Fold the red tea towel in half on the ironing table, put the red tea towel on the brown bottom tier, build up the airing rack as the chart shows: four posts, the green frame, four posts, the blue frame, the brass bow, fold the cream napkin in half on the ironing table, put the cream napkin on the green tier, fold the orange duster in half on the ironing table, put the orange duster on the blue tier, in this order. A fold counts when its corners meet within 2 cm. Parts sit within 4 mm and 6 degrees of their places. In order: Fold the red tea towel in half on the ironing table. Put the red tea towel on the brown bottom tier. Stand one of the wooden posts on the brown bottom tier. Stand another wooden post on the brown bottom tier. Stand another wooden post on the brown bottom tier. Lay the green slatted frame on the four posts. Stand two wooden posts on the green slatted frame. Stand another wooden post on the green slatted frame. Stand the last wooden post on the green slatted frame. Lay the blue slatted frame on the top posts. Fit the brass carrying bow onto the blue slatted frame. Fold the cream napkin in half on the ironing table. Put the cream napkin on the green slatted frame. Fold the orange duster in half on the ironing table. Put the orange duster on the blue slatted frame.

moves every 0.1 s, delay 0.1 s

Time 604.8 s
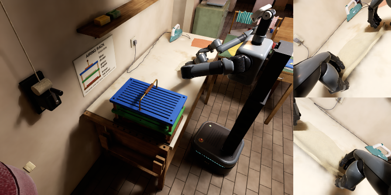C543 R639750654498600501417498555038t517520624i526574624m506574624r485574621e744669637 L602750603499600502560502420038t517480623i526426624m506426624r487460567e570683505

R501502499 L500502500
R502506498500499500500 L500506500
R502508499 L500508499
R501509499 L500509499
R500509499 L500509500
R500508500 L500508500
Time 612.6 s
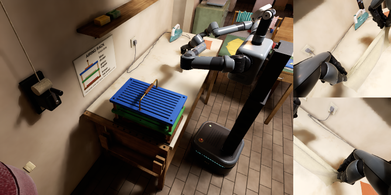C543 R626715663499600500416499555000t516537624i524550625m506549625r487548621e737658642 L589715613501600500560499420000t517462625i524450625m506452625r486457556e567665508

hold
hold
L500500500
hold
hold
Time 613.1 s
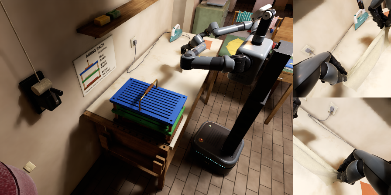C543 R626715663499600500416499555000t516537624i524550625m506549625r487548621e737658641 L589715613501600500560499420000t517462625i524450625m506452625r486457556e567665508

hold
hold
hold
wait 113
R503498498 L503498498
R505496496 L506496496
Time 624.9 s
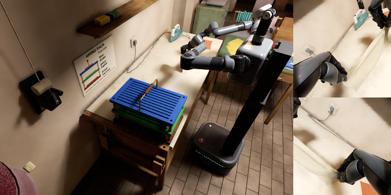C543 R626715663499600500416499555000t516537624i524550625m506549625r487548621e737658641 L589715613501600500560499420000t517462625i524450625m506452625r486457556e567665508

R508494494 L508494494
R510494493499501499500 L509494492
R511494492 L511495492500500501500e499494498
R511495492 L511496492
R512497491 L511496492
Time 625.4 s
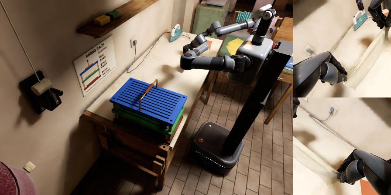C543 R631712659500600500417500555000t516537624i524550625m506549625r487548621e741649638 L594713609500600500560500420000t517462625i524450625m506452625r486457556e566663507

R512498491 L512497492500499500500
R512498492 L512499491
R512499492 L512499491500499500500
R511499492500501500500 L512499491500498500500
R510501493 L510501493500498500500
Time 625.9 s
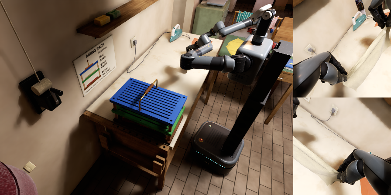C543 R636711655500600500417500555000t516537624i524550625m506549625r487548621e745640634 L600712605500600500561500421000t517462625i524450625m506452625r486457556e566663507

R505506497500501500500 L505506497500498500500
R499511501 L499511501500498500500
R495513504499501499500 L494514504499498500500
R493513505 L493513505499498499500
R492510506 L492510506
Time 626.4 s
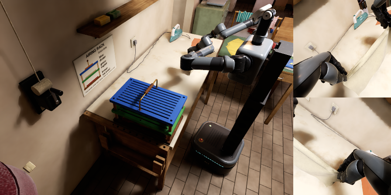C543 R638715653501600499418501557000t516537624i524550625m506549625r487548621e745640634 L601715604500600500564500423000t517462625i524450625m506452625r486457556e567666508

R491508506500500499500 L490508506500499499500
R489507507 L489506507500499499500
R489506508499501499500 L489506508499499499500e501500504
R489506508 L489506508499498499500e501498505
R489506508500500499500 L489506507
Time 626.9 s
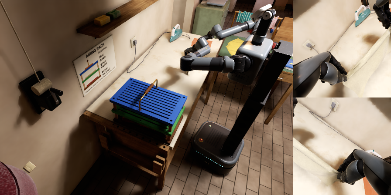C543 R633720657502600498418503558000t516537624i524550625m506549625r487548621e741653639 L596720608502600499566498425000t517462625i524450625m506452625r486457556e567668509

R490506507500500499500 L489506507500499499500
R490507506499500499500 L489507507499499498500
R490508507499500498500e487511506 L490508507
R489508508499500498500e485511506 L490508507499499499500
R489507508499501499500 L490508507499499498500
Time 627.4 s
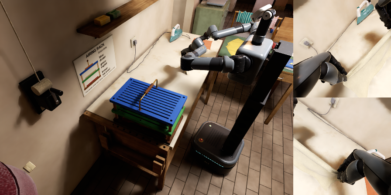C543 R627724662505600496419506558000t516537624i524550625m506549625r487548621e733663643 L590724612504600497567495426000t517462625i524450625m506452625r486457556e568669511

R490508507499501499500 L490508507499499498500
R491509506499500498500 L490509506
R491508506499500498500 L490508506499500499500
R490508507499500499500 L490508506498499498500
R490509507499500498500 L491509507499499498500
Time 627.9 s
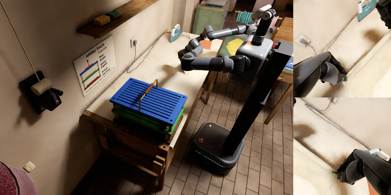C543 R621729666508599494419510558000t516537624i524550625m506549625r487548621e726670645 L584729616508600494568491427000t517462625i524450625m506452625r486457556e569671514

R491510507 L491509507499499498500
R491509506499500499500 L491509506
R491509506499500498500 L491509506499499498500e503501507
R492510506499501498500 L491510506498499498500e503499506
R492510506499501498500 L491510506
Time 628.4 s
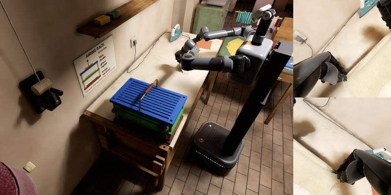C543 R616734670512599491420515558000t516537624i524550625m506549625r487548621e719675646 L579734620512599492569486429000t517462625i524450625m506452625r486457556e571672518

R492511506499500498500 L492511506499500498500
R491510506499500498500 L491510505499499498500
R491510506499500498500 L491510505499499498500
R492510505499500498500 L492510506498499498500
R492510505499500498500 L491510506498499498500
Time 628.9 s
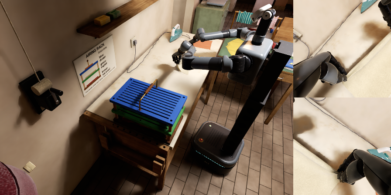C543 R612740673516598489421519558000t516537624i524550625m506549625r487548621e713678646 L575740623515598489569482430000t517462625i524450625m506452625r486457556e573674521

R492510506499500498500 L491510506
R491510506498501498500 L491510506499500499500
R491510506 L491510506499499498500
R491510506499500498500 L492510506499499498500
R492510506499500498500 L491510506499500498500
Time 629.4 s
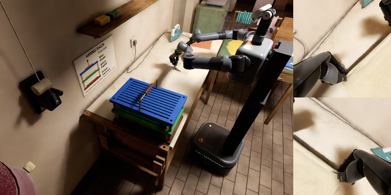C543 R608746676519597486422524558000t516537624i524550625m506549625r487548621e705682645 L571745627519597486569477432000t517462625i524450625m506452625r486457556e576676526

R491509506499500498500 L491509506499500498500
R492508506 L491507506499500499500
R492505506499500499500 L492505505499500499500
R494503504 L494503504
R496501503 L496501503
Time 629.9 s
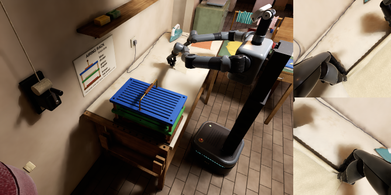C543 R603750680522596483423528557000t516537624i524550625m506549625r487548621e696684644 L566750630522596484568473432000t517462625i524450625m506452625r486457556e580678531

R498500502 L498500501
hold
R500500500
L500500500
hold
hold
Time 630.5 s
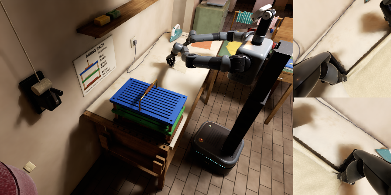C543 R602751680523596483423528557000t516537624i524550625m506549625r487548621e694684644 L565750631522596484569473432000t517462625i524450625m506452625r486457556e581679532

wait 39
Rt503524490i499487495m500496497r500504501 Lt503473488i499511495m500508494r500500501
Rt501504497i501505500m500511500r499510501 Lt501495496i501493501m500491499r500501505
Rt500486500i502520501m500521500r498527502 Lt500516499i502481501m500478500r500502506
Rt500479500i502523500m500524500r498520500 Lt500521499i502477500m500473501r500501505
Rt500478501m500518500 Lt500523500i502480499m500480500r500500506
Rt500489500i501511499r499507498 Lt500511500m500490500r500501505
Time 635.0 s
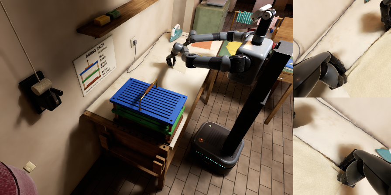C543 R602751680523596483423528557029t517524624i526569626m506570625r485570622e694684644 L565750631522596484569473432029t517476624i525431626m506430625r487459562e581679532

hold
hold
hold
hold
L499499500
R499499501 L499499501
